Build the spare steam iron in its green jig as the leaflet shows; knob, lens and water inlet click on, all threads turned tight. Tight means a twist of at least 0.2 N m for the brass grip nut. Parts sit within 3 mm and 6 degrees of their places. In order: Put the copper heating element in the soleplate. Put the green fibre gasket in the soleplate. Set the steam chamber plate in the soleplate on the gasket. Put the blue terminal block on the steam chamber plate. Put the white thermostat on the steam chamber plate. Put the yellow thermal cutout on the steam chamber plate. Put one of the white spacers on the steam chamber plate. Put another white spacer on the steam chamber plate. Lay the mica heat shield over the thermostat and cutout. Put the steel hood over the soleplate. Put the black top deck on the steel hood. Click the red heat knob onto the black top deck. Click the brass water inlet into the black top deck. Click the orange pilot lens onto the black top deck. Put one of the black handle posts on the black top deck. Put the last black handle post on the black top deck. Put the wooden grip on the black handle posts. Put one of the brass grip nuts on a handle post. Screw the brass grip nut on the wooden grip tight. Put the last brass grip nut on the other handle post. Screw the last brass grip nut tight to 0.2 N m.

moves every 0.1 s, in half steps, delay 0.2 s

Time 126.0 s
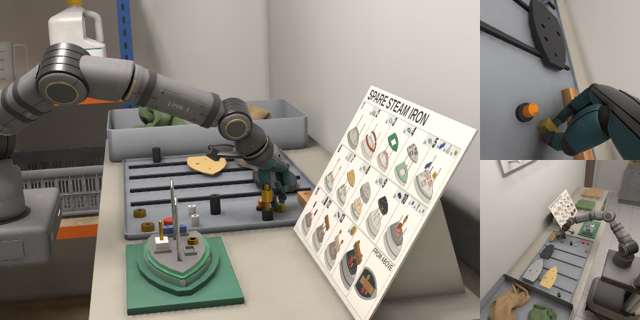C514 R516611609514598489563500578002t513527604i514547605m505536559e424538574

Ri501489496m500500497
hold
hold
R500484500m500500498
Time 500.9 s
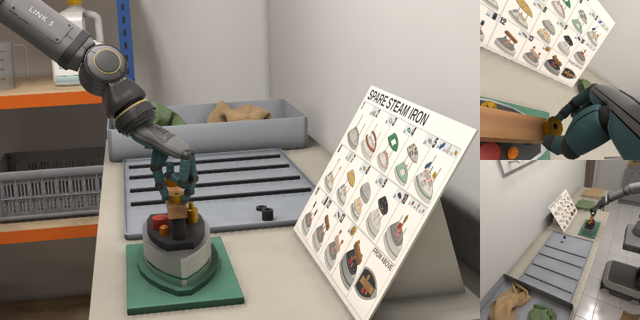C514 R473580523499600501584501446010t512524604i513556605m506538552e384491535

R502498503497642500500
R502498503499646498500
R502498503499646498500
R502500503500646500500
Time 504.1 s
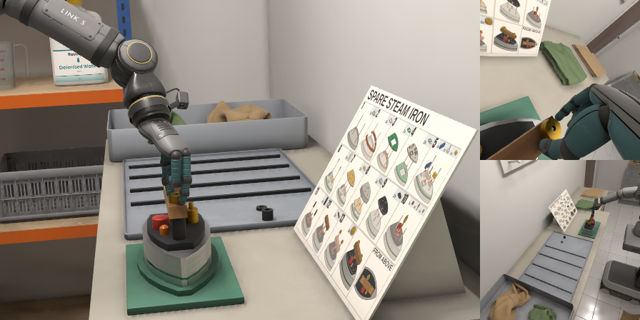C514 R474579523500600500557500418019t513517604i513561605m506536561e389496541

R500498500502396499500
R502496499500412497500
R502498496500420497500
R503498495499422498500
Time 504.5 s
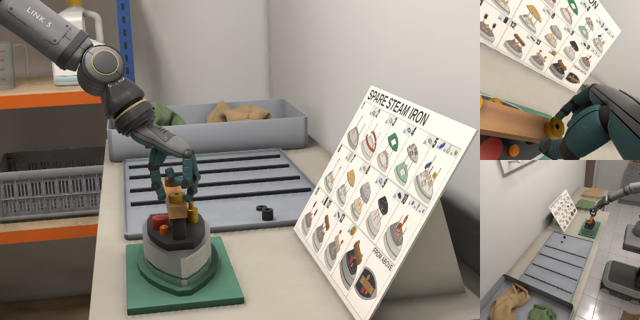C514 R473580524499600500596501471019t513517604i513561605m506536562e382490529

R503498495499424498500
R504496499500424500500
R503496500502412499500
R504496502502392499500
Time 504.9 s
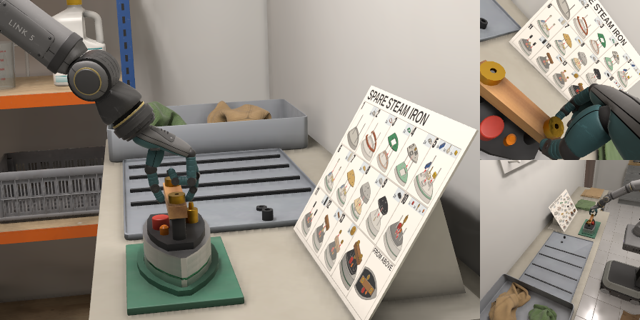C514 R473580523499600499599501513019t513517604i513561605m506536562e382489519

R503496500503374498500
R504496499503362498500
R503496498504356499500
R502498496503354500500
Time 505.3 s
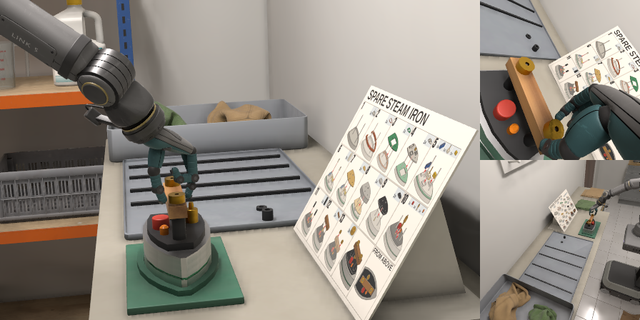C514 R473579524499600499576501565019t513517604i513561605m506536562e387492507

R500500497500356500500
R499502498500356500500
R499502498498366501500
R498502497498380501500
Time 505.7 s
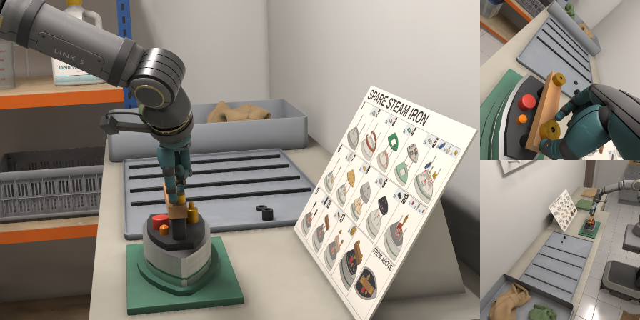C514 R474579524501600500498500600019t513517604i513561605m506536562e403507496

R499500498498402501500
R499500498500424503500
R499500498500450503500
hold
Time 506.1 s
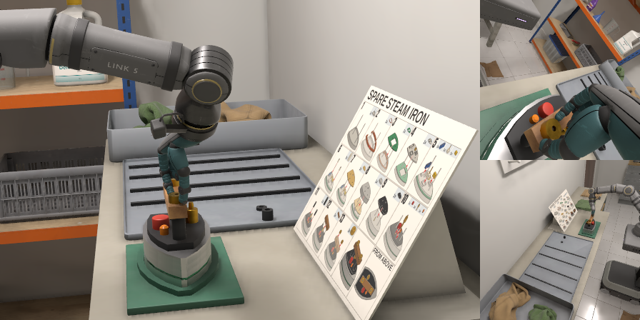C514 R474579523501600500442500581019t513517604i513561605m506536562e414519500

R499500498500488500500
R500498500
hold
hold
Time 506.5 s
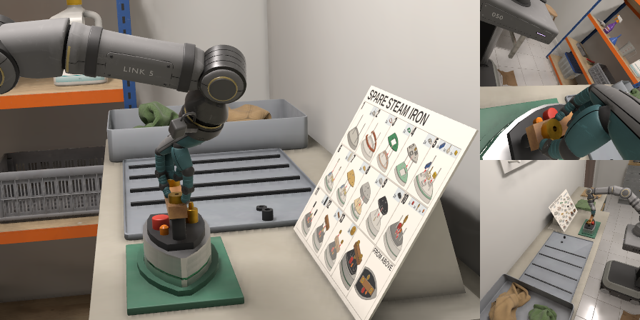C514 R474579523500600500433500574019t513517604i513561605m506536562e416522502

Rt500502500i500498500
R500500500t500504500i500496500
Ri500496500
Rt500503500i500496500
Rt500503500i500496500
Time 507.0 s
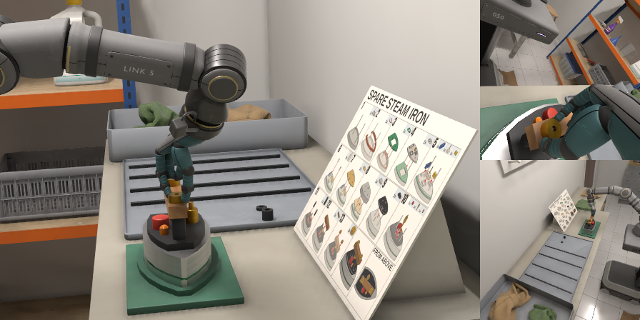C514 R474579523500600500432500574014t513520604i513558605m506536562e416522502

Ri500496500
Rt500498500i500496500
Rt500503499i501496499
Rt500509498i501492497m500500498
Rt501513497i502488496m500500497
hold
Rt501512497m500500497
